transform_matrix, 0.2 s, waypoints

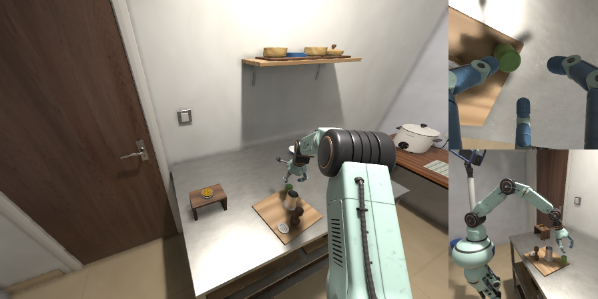R 591 -315 129, 28 -18 -94, 25 -93 25, 60, tips 0 -38 147, 33 19 147, -33 19 147. Base. Camera 56 189 733, 81 -20 -55, -24 -97 0
matrix: 0.926 0.251 0.280 0.591 0.308 -0.934 -0.180 -0.315 0.217 0.253 -0.943 0.129; gripper: 0.060; thumb: 0.000 -0.038 0.147; index: 0.033 0.019 0.147; middle: -0.033 0.019 0.147
base: 0.000 0.000 0.000

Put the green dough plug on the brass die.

matrix: 0.927 0.243 0.284 0.590 0.302 -0.935 -0.185 -0.318 0.221 0.257 -0.941 0.129
